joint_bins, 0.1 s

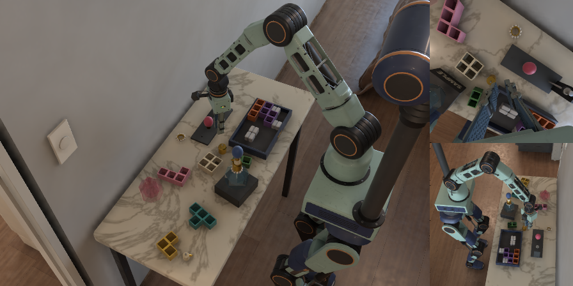R joints 15 44 5 102 -6 35 -54, 516 -101 107, -1 0 -100, 72 -69 0, 21. Torso joints 406. Base. Camera -28 911 1395, 31 -56 -77, -88 -47 -2

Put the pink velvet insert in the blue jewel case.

122 129 133 126 123 129 121 39 128 128 128 128
